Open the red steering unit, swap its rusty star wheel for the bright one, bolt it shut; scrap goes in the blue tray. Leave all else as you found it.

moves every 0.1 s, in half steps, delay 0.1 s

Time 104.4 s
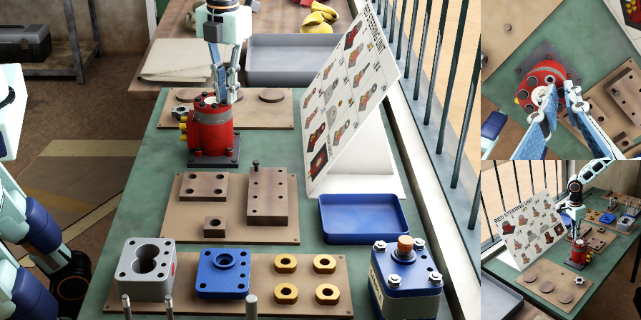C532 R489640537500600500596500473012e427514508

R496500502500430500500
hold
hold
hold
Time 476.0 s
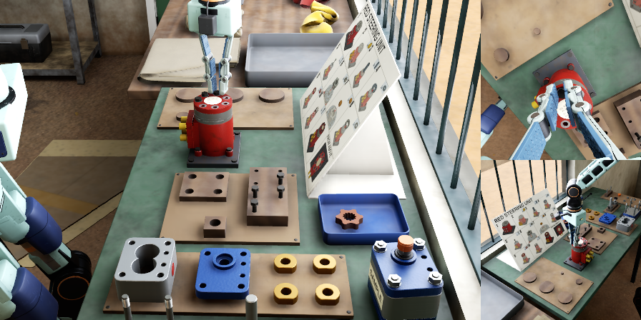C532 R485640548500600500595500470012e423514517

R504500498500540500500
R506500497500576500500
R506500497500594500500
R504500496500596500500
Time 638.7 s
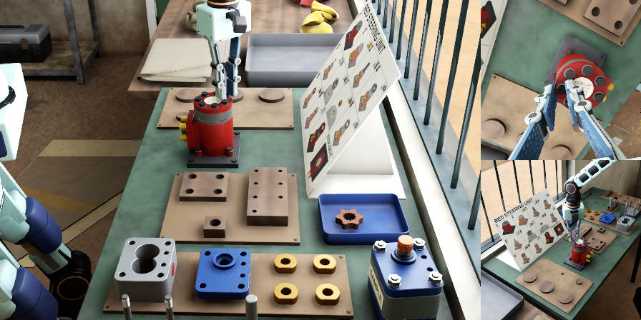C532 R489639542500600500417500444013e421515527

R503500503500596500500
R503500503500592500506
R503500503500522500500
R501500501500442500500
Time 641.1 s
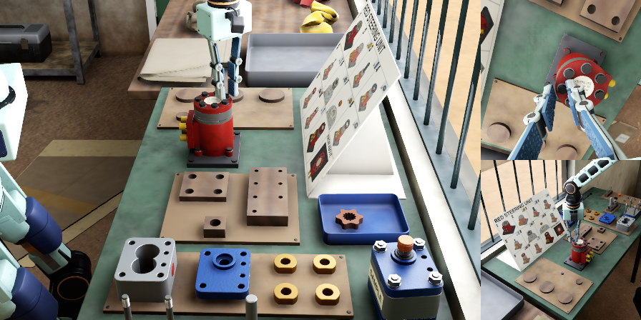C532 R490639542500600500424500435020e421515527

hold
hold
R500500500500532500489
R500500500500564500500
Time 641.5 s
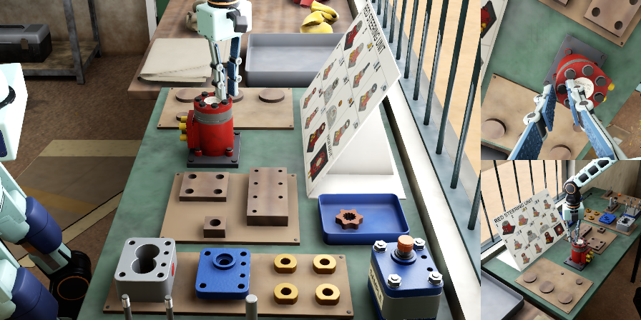C532 R489639542500600500415500448015e421515528

R500500503500584500500
R502500504500584500505
R503500503500518500500
R503500503501440499500
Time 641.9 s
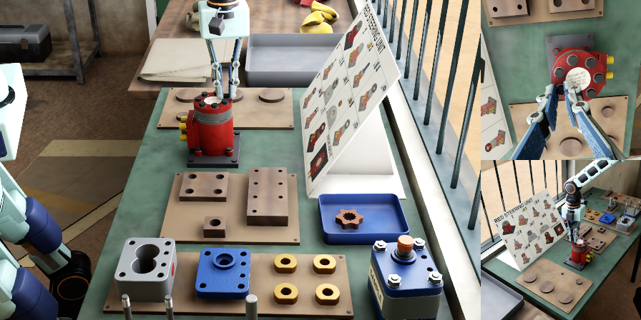C532 R490639542500600500402500481019e420516531

R500500500501404499500
R499498499500412500489
R500500500500484500500
R503500500500562500500
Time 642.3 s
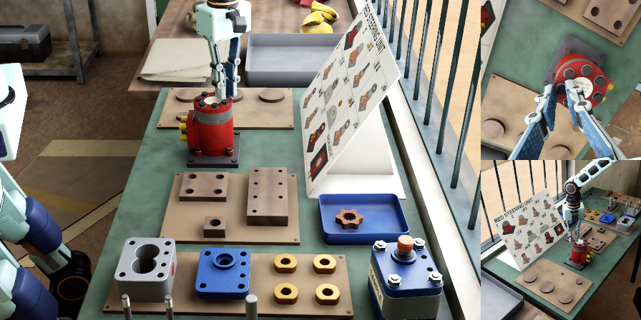C532 R489640542500600500421500438014e421515527

R504500501500596500500
R503500503500588500505
R503500503500520500500
R503500500500444500500
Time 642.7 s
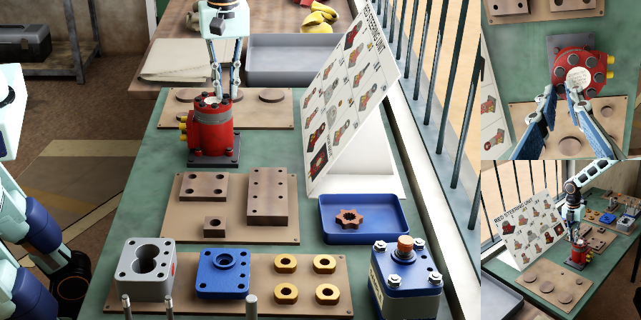C532 R490640543499600500404500474019e421516531

R500500500501408499500
R501498499501412499490
R501498499500482500500
R500500500500560500500
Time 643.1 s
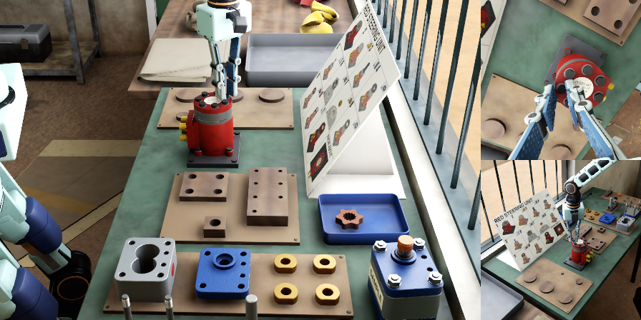C532 R489640542499600500417499444013e422515527

R503500503499596499500
R503500503500590500506
R503500503501518499500
R503500503501444499500
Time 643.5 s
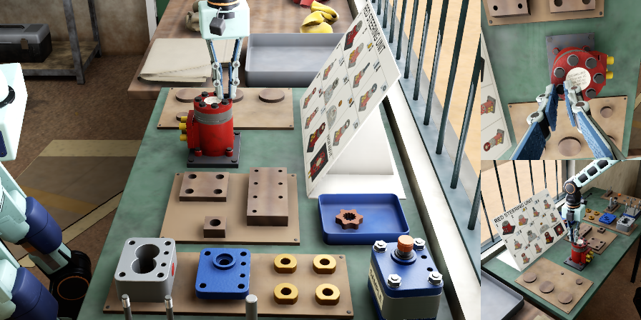C532 R490640543500600501404500473019e420516530

R500500500499408499500
R500498500499414499490
R500500500500482500500
R503500500500560500500
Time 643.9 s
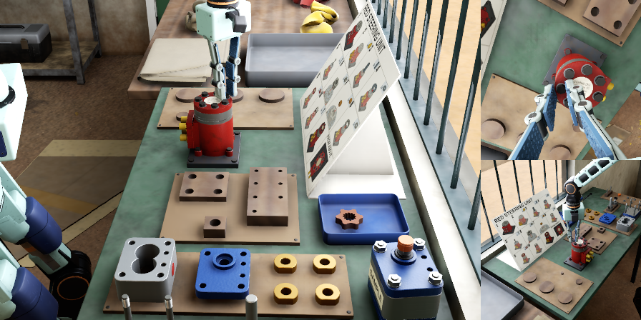C532 R489640542500600500417500444014e421515527

R504500501500596500500
R504500501500592500505e490506531
R503500500501518499500
R501500501501442499500
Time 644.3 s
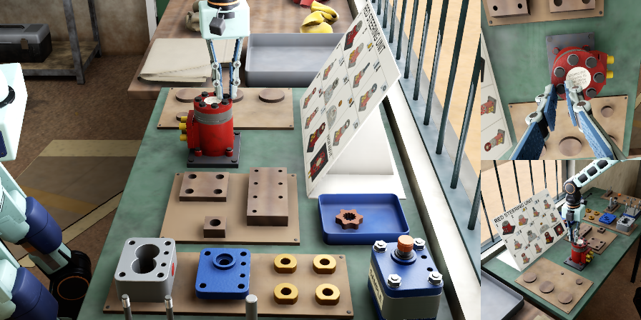C532 R490640542500600500404500473019e420516531

R500500500500408500500
R500498500499414499490
R500500500500482500500
R500500500500560500500
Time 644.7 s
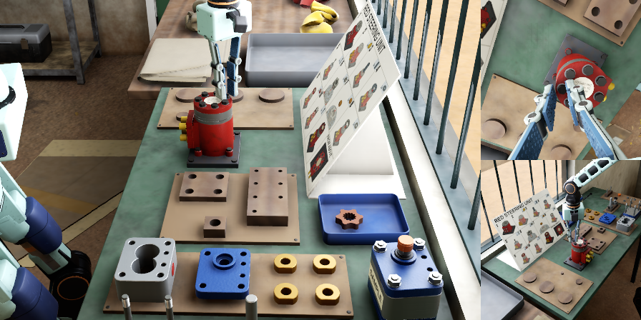C532 R489639542500600500421500438013e421515528

R503500503500596500500
R503500503500590500506
R503500503500522500500
R503500503501444499500
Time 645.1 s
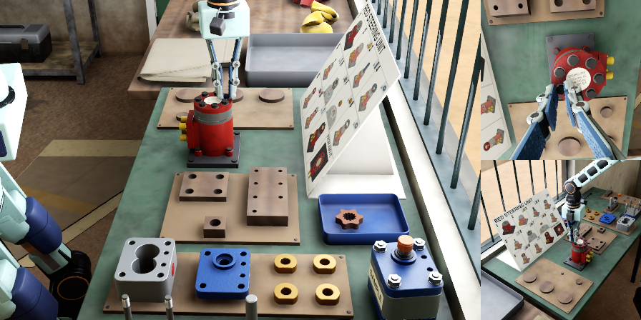C532 R490639542500600500402500480019e420516531

R499500499501408499500
R500498497500412497490
R500500500500482500500
R499502501499558501500
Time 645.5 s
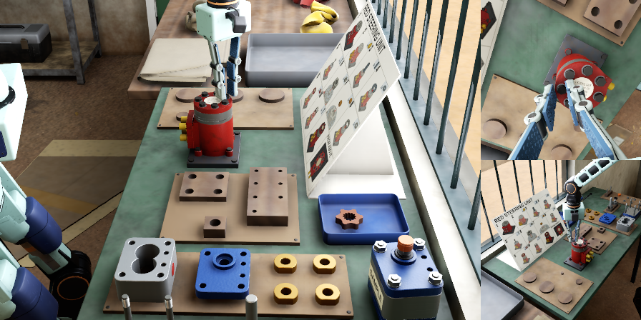C532 R489639542500600500417500444014e421515528

R503500503500596500500
R503500503500590500505
R503500503500520500500
R501500501500444500500
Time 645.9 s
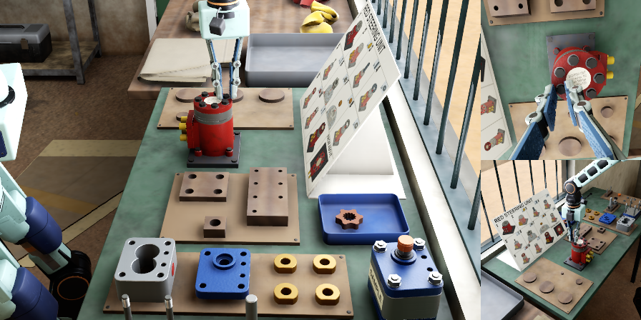C532 R490640543500600500404500473019e420516531

R500500500501408499500
R500500500501414499488
R500500500500482500500
R500500500500560500500
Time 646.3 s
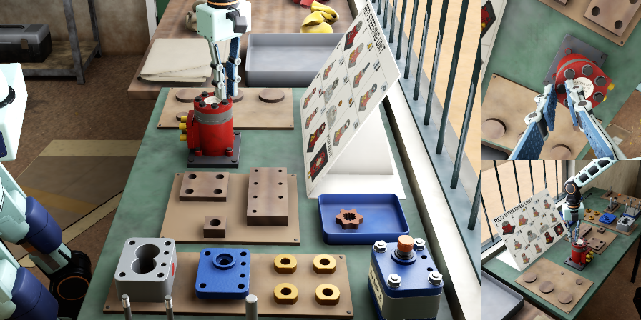C532 R489640542500600500417500444013e421515528

R503500503500598500500
R503500503500590500506
R503500503500520500500
R501500501500442500500
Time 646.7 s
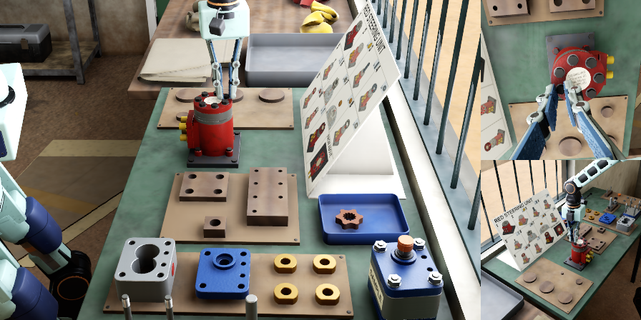C532 R490640543500600500404500474019e420516531

R500500500500408500500
R501498499501412499488
R500498500501484499500
R503500500500560500500
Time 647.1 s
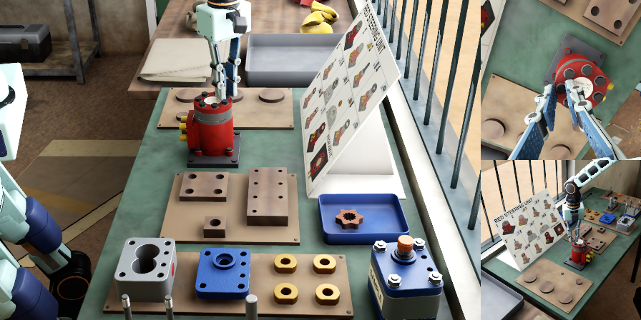C532 R489640542500600500421500439014e421515527

R503500503500596500500
R503498503499590499505
R503498503499520499500
R503498500500444500500
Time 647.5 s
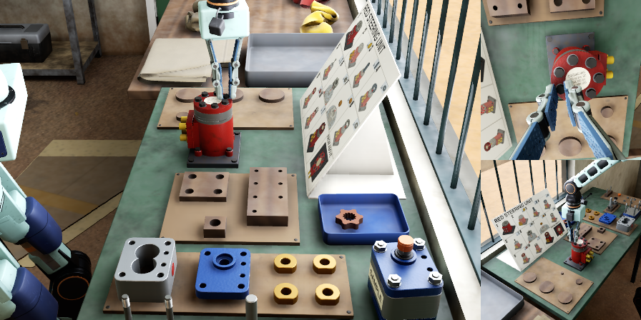C532 R490639543500600500402500480019e420516531

R501500499500420500500
R500500500501428499500
R499500501501458499500
R500500500500484500500
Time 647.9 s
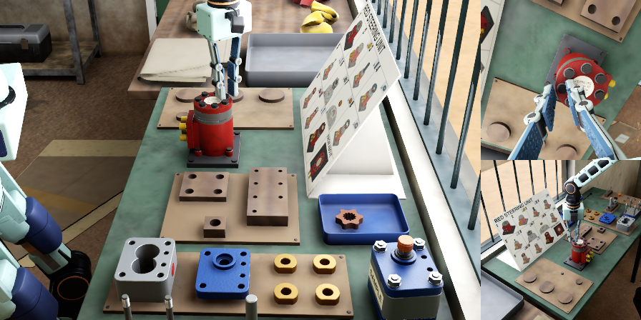C532 R490639543501600500423501436019e421515527

hold
hold
R499500499500502500488
hold
R500500500
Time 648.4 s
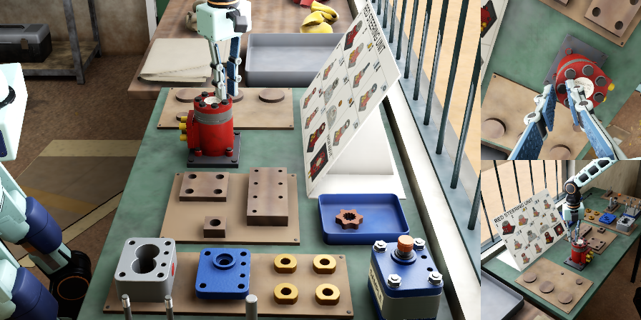C532 R489639542500600500424500435017e421515527

hold
hold
hold
R503500503500506500500
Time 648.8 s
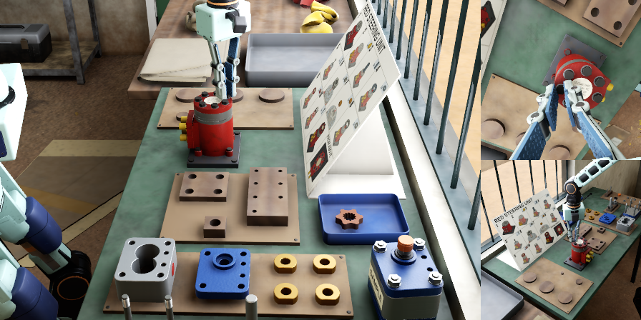C532 R489640542500600500424500435012e421515527

R503500503500530500500
R503500503500558500500
R503500503500572500500
R503500503501570499500
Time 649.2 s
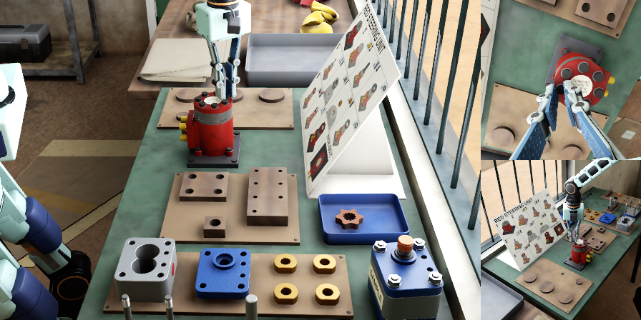C532 R489639542500600500409499459013e421516530

R503500503501544499500
hold
hold
R503500503500502500510
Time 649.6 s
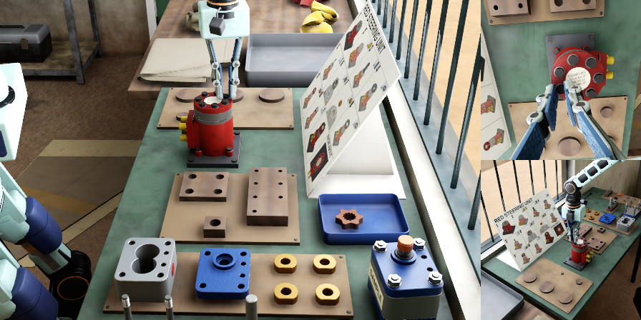C532 R489639542500600500401500483013e420516531

R503500503500502500506
hold
hold
R500500500501494499500
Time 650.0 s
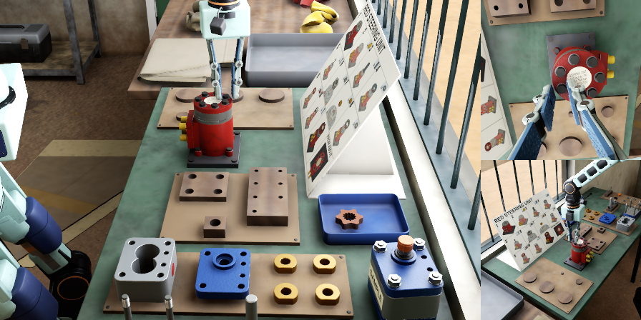C532 R490639542500600500401500484020e420516532

R500500500501470499500
R500500500500444500500
R500500500500432500500
R501500499500434500487
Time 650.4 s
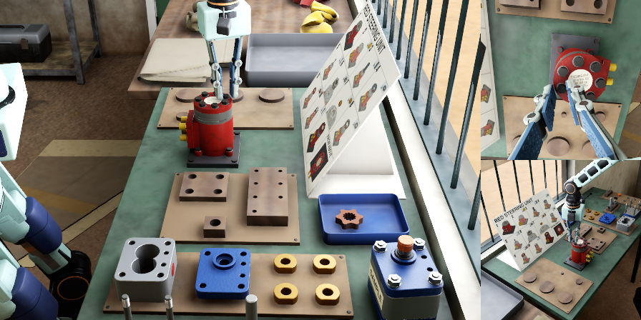C532 R489640543500600500410500456020e421515529

R501498499500460500500
R500498500500486500500
hold
hold
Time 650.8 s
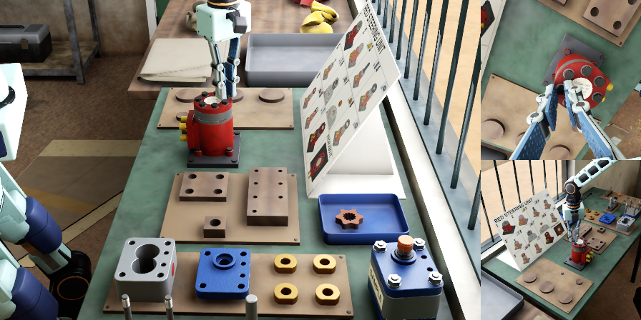C532 R489640542500600500424499435013e422515527

hold
R503498503501506499500
R503498503501532499500
R503498503500558500500
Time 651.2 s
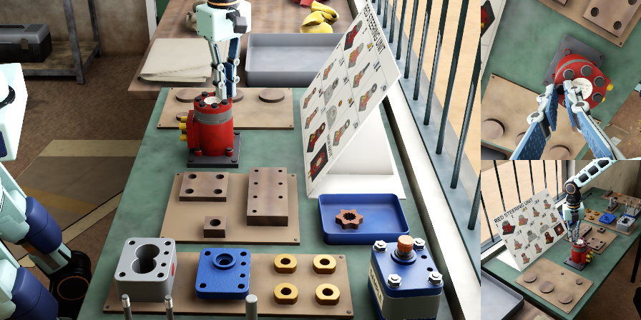C532 R489640542500600500419500442012e421515528

R503498503500572500500
R503500503500572500500
R503500503501548499500
hold
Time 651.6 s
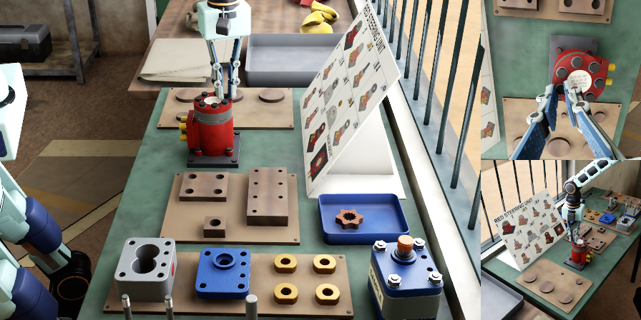C532 R489640542500600500402500481013e420516531

hold
R503500503500504500510
R503500503500504500506
hold
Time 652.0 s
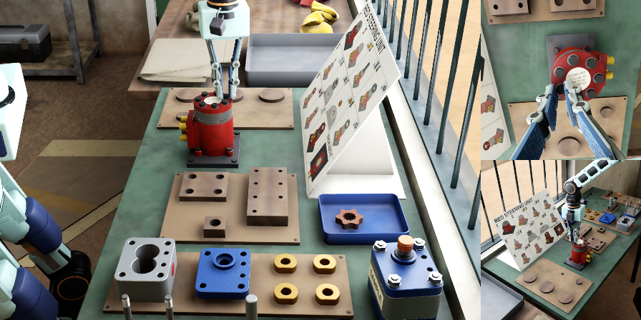C532 R490639542500600500401500483019e420516531

hold
R500500500500496500500
R500500500500470500500
R500500500500444500500
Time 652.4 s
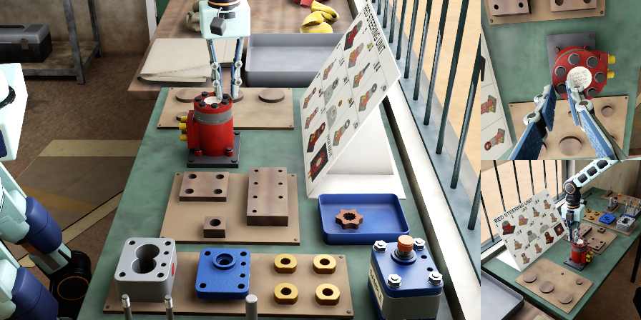C532 R490640543500600500403500474019e421516531

R500498500501432499500
R500498500501434499488
R500500497500458500500
R501500499500486500500
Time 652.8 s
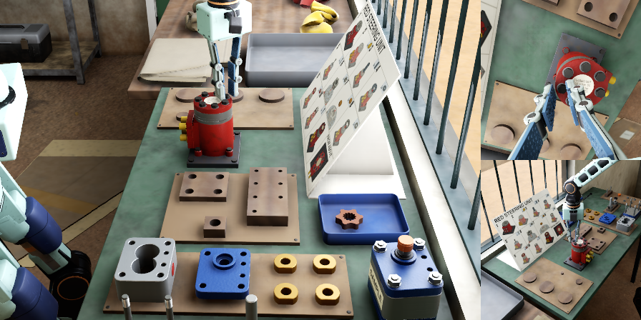C532 R489639542500600500422500437014e422515527

R504500501
hold
hold
R504500501500506497500
